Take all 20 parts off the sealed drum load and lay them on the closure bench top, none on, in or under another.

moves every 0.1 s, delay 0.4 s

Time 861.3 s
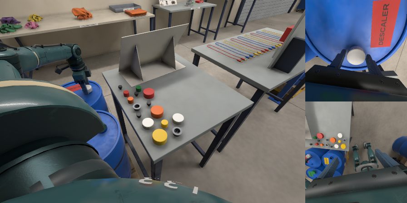C544 R555512309499600500577501436110e560480238 L412625396500600500486500599061e407549324 E540544

L500500500500556500500
L500500500500557500500
L500500499500557500500
L500500500500556500500
L500500500500555500500
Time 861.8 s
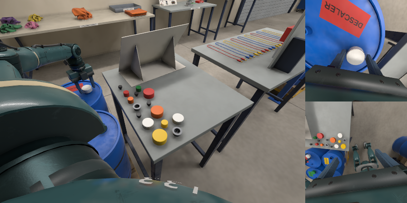C544 R555512309499600500577501436110e560480238 L412625396500600500570500571061e407549324 E540544

L500500500500556500500
L499500500500556500500
L499500500500556500500
L500500500500556499500
L501500500500557499500
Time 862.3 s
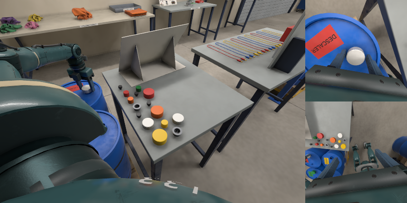C544 R555512309499600500577501436110e560480238 L412625396500600500594500466061e407549324 E540544

L500500500500556500500
L500500500500556500500
L500500500500556500500
L500500500500556500500
L500500500500556500500
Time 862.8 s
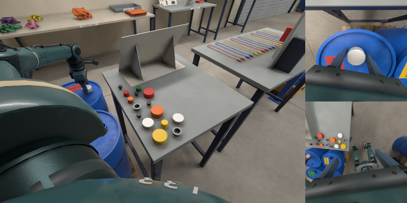C544 R555512309499600500577501436110e560480238 L412625396500600500530500404061e407549324 E540544

L500500500500552500500
L500500500501534500500
L500500500501513500500
L500500500500502500500
L500500500500500500460
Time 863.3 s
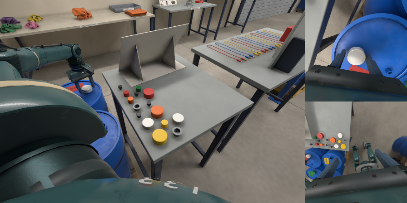C544 R555512309499600500577501436110e560480238 L412625396500600500434500425061e407549324 E540544

L500500501500499500460
L500500500500499500460
L501500501500500499460
L501500501500500499490
L501500501500500500490
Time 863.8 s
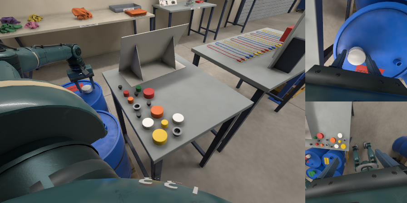C544 R555512309499600500577501436110e560480238 L412625396499600500414500448052e407549324 E540544

L501500501500500500490
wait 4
L501500501500477500500
L501500501500455500500
L501500501500444500500
L501500501500443500500
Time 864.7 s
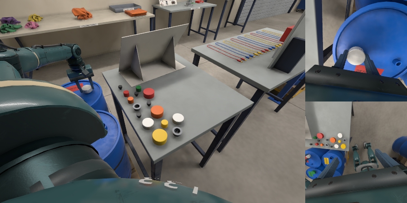C544 R555512309500600500577501436110e560481238 L412625396499600500415499448049e407549324 E540544

L501500501500443500500
L501500501500444500500
L501500501500443501500
L501499501500443501500
L501499501500444500500
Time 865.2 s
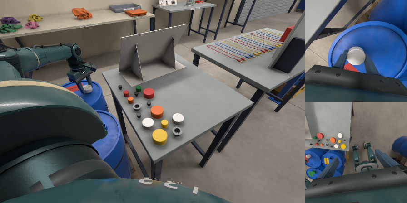C544 R555512309500600500577501436110e560481238 L412625396500600500471500404049e407549324 E540544

L501499501500443500500
L501499501500442500500
L501499501500443500500
L501499501500443500500
L501499501500443500500
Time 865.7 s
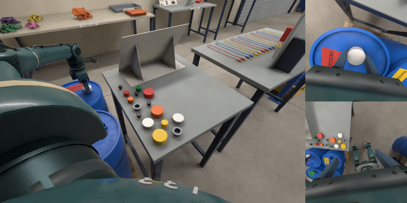C544 R555512309500600500577501436110e560481238 L412625396500600500558500418049e407549324 E540544

L501499501500444500500
L501499501500444500500
L501499501499443500500
L501499501499443500500
L501499501500443501500
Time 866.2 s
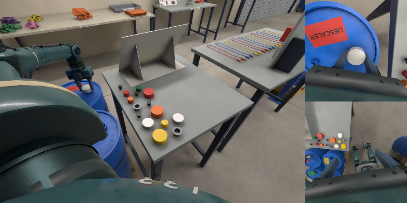C544 R555512309500600500577501436110e560481238 L412624396500600500598500518049e407549324 E540544

L501499501500442501500
L501499501499443501500
L501499501499443500500
L501499501499444500500
L501499501499447500500
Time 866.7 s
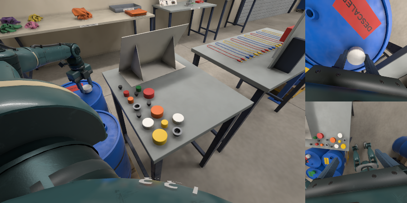C544 R555512309500600500577501436110e560481238 L412624396501600500536500593049e407549324 E540544

L501499501499466500500
L501499501499486500500
hold
hold
L501499501500500500513
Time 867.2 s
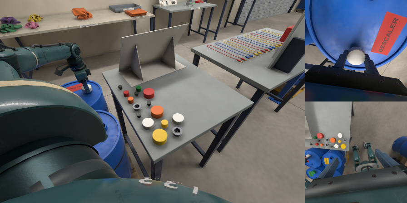C544 R555512309500600500577501436110e560481238 L412624396500600501441499580048e407549323 E540544

hold
hold
hold
L500500499499504500500
L500500500500523500500
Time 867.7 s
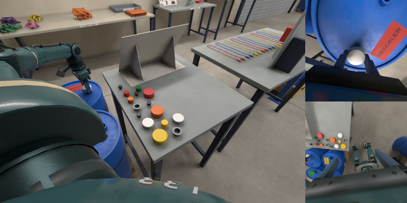C544 R555512309500600500577501436110e560481238 L412624396500600501431499573048e407549323 E540544

L500500500500543499500
L500500500500553499500
L500501500500556500500
L500501500500556500500
L500500500500556500500
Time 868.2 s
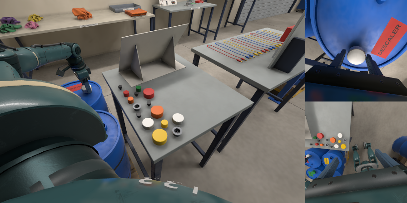C544 R555512309500600500577501436110e560480238 L412624396500600500436500577061e407549324 E540544

L499500500500556500500
L500500500500556500500
L500500500500556499500
L500500499500557499500
L500500499500556500500
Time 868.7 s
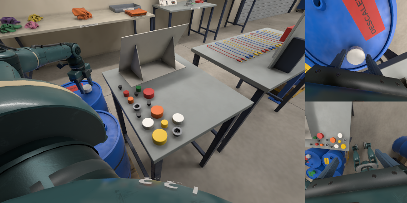C544 R555512309499600500577501436110e560480238 L412624396500600500527500596061e407549324 E540544

L500500500500556500500
L500500500500556500500
L500500500500556500500
L500500500500556500500
L500500500500556500500
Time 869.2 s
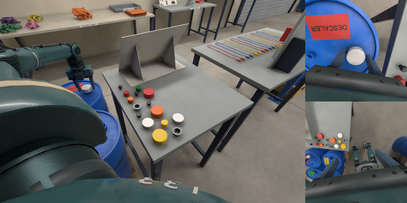C544 R555512309499600500577501436110e560480238 L412624396501600500597500526061e407549324 E540544

L500500500500556499500
L500500500500556499500
L500500500500556500500
L500500500501556500500
L500500500500556500500
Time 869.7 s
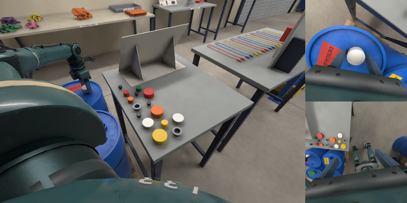C544 R555512309499600500577501436110e560480238 L412624396500600500572500431061e407550324 E540544

L500500500500556500500
L500500500500556500500
L500500500500556499500
L500500501500557499500
L500500500500552500500
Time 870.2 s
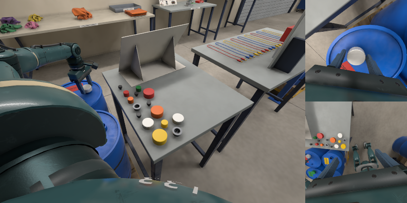C544 R555512309499600500577501436110e560480238 L412624396500600500468500405061e407549324 E540544

L500500500500534500500
hold
hold
L500500500500500500460
L500500500500500500460
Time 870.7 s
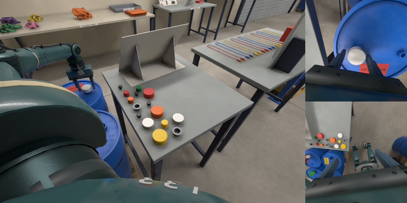C544 R555512309499600500577501436110e560480238 L412624396500600500403500476061e407550324 E540544

L500500500500500500460
L500500500500500500460
L501500500500500500490
L501500500500500500490
L501500500500500500490
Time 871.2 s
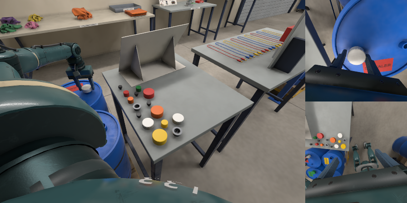C544 R555512309499600500577501436110e560480238 L412624396500600500401500487056e407550324 E540544

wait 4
L501500500500478500500
L501499500500455500500
L501499500500445500500
L501499500500445500500
L501498500500445501500
L501498500500445501500
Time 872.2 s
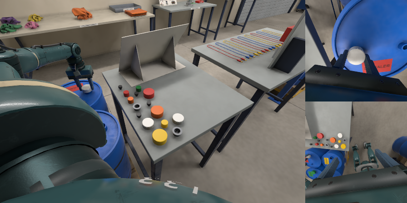C544 R555512309500600500577501436110e560480238 L412624396500600500403500477049e407550324 E540544

L501498500500445501500
L501498500500445500500
L502497500500444500500
L502497501500444500500
L502497501500444500500
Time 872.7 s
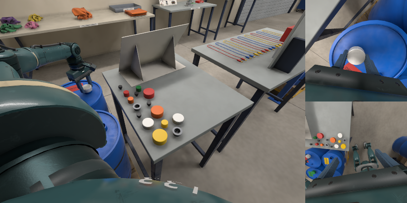C544 R555512309500600500577501436110e560481238 L412624396500600500457500410049e407549323 E540544

L501496501500444500500
L501496501500445500500
L501496501500445500500
L501496501500445500500
L501495501500444500500
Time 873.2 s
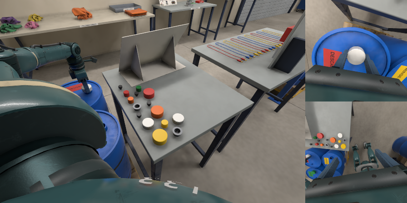C544 R555512309500600500577501436110e560481238 L412624396499600500561500421049e407549323 E540544

L501495502500445500500
L501495502500445500500
L501495502501444501500
L500494501501447501500
L500496501500467500500
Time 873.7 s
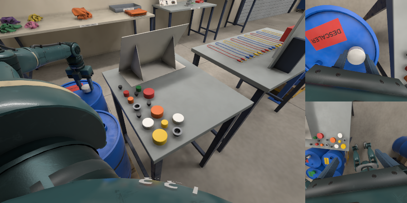C544 R555512309500600500577501436110e560480238 L412623395500600499600500508049e407549323 E540544

L500500501500487500500
hold
hold
hold
hold
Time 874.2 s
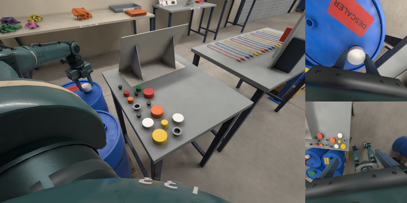C544 R555512309499600500577501436110e560481238 L412622396500600500560500580049e407549323 E540544

hold
L499501500
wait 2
L499500500
hold
L499498500
L500494500
L502488499
L505481497500501500500
L515478491500503500500
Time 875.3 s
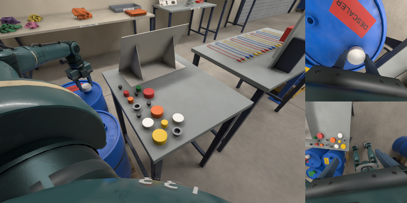C544 R555512309499600500577501436110e560480238 L412622396500600500556500583049e407549323 E540544

L529478483500505499500
L541483476499507500500
L548489475499509500500e495489493
L552495478500509499500e499502500
L555498482500510499500
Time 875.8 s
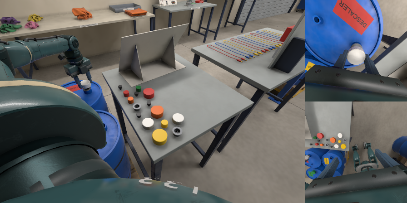C544 R555512309500600500577501436110e560481238 L415615394500600500558500582049e405544321 E540544

L556499487499510500500
L558499492500511500500
L557500499500511499500
L557500505500511499500
L556500511500510500500
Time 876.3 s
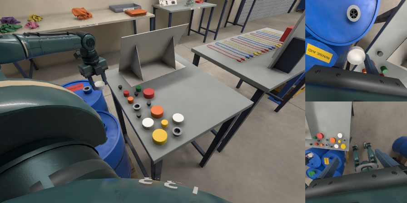C544 R555512309500600500577501436110e560481238 L440610383500600500569500572049e403540319 E540544

L555500516500510500500
L554501521501510500500
L552503526501510500500
L548506530501510500500
L545510533501510500500
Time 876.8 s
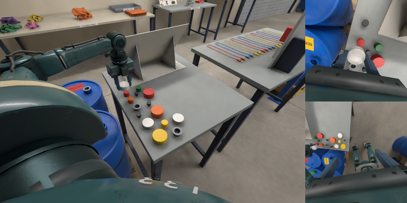C544 R555512309500600500577501436110e560480238 L470609383500600499582500557049e417559330 E540544

L540517533501508500500
L531526530501506500500
L519531521501504500500
L508530511
L501525504
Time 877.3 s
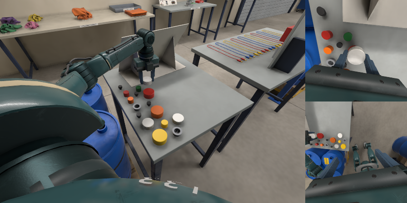C544 R555512309500600500577501436110e560480238 L497612397500600499591500541049e448568342 E540544

L498519501
L499511500
hold
L500502500
hold
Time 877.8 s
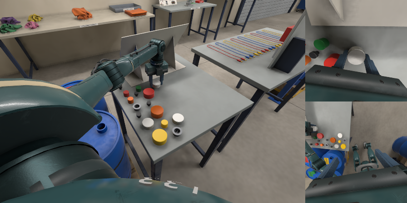C544 R555512309500600500577501436110e560480238 L506625406500600499594500535049e467569343 E540544

hold
L500502500500500500512
hold
hold
L499500501
hold
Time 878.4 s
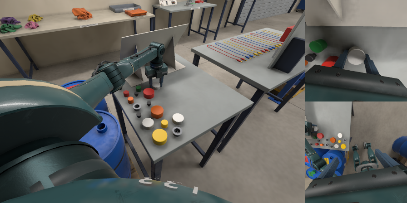C544 R555512309500600500577501436110e560481238 L506628406500600499594500535049e467570342 E540544

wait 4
L501499500
hold
hold
hold
L500491500
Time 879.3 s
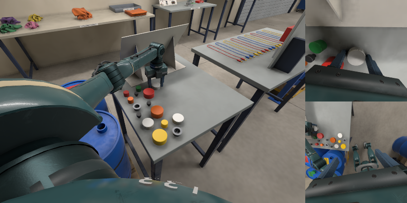C544 R555512309499600500577501436110e560481238 L506628406500600499594500535061e467570342 E540544

L499481499
L494469497500501500500
L487464492500503500500e472490503
L474468485500505500500
L462478478500506500497
L454487476499507500500
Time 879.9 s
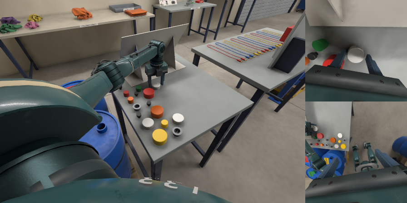C544 R555512309499600500577501436110e560480238 L506624406500600500594500535061e466569343 E540544

L451493477499508500500
L449498480499508500500
L447500483499509500500
L447500486499509500500
L447500489499508500500
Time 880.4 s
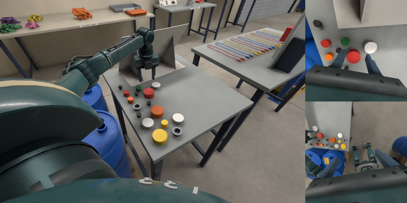C544 R555512309499600500577501436110e560481238 L491610398500600501596500527058e443566341 E540544

L447500493499508500500
L445501496499509500500
L446501500500509500500
L446500503500508500500
L447501506500508500500
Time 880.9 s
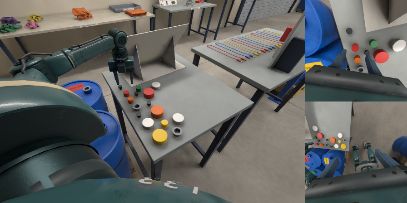C544 R555512309499600500577501436110e560481238 L464609389500600500599500512058e417559331 E540544

L447502509500508500500
L449506512500508501500
L453510513500507501500
L463515512500506500500
L473519509500504500500
